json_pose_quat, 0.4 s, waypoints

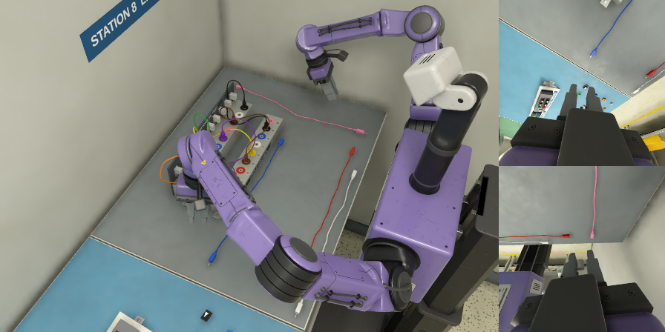R 375 -410 171, -50 1 -87, 13 -99 -8, 21. L 520 237 232, 1 18 -98, -93 -35 -7, 21. Base. Camera 149 740 1149, 27 -59 -76, -91 -42 0
{"right": {"position": [0.375, -0.410, 0.171], "rotation": [0.024, -0.964, -0.075, 0.255], "gripper": 0.021}, "left": {"position": [0.520, 0.237, 0.232], "rotation": [0.075, -0.821, 0.564, 0.048], "gripper": 0.021}, "base": [0.000, 0.000, 0.000]}

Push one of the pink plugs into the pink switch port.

{"right": {"position": [0.285, -0.447, 0.054], "rotation": [0.003, -0.887, 0.011, 0.461]}}
